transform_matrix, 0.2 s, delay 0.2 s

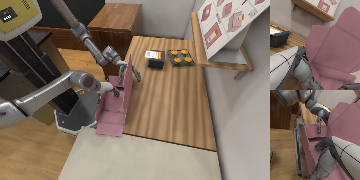R 521 -104 856, -10 -15 -98, 61 78 -18, 97, tips 9 -6 133, 25 112 135, 8 102 137, -11 113 131. L 621 32 880, 33 -81 -49, -93 -37 -2, 104, tips 9 7 133, 25 -115 134, 6 -113 135, -12 -114 131. Base. Camera 812 -436 1478, -18 55 -81, 96 27 -3
right matrix: -0.789 0.605 -0.103 0.521 0.614 0.775 -0.147 -0.104 -0.009 -0.179 -0.984 0.856; gripper: 0.097; thumb: 0.009 -0.006 0.133; index: 0.025 0.112 0.135; middle: 0.008 0.102 0.137; ring: -0.011 0.113 0.131
left matrix: 0.165 -0.928 0.333 0.621 -0.459 -0.371 -0.807 0.032 0.873 -0.020 -0.488 0.880; gripper: 0.104; thumb: 0.009 0.007 0.133; index: 0.025 -0.115 0.134; middle: 0.006 -0.113 0.135; ring: -0.012 -0.114 0.131
base: 0.000 0.000 0.000

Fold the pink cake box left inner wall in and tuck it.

right matrix: -0.795 0.594 -0.127 0.521 0.607 0.777 -0.166 -0.105 0.000 -0.209 -0.978 0.898; gripper: 0.104; thumb: 0.009 -0.009 0.133; middle: 0.006 0.112 0.136
left matrix: 0.151 -0.928 0.342 0.621 -0.465 -0.372 -0.804 0.033 0.873 -0.038 -0.487 0.874; thumb: 0.010 0.005 0.134; index: 0.026 -0.119 0.131; ring: -0.011 -0.114 0.131
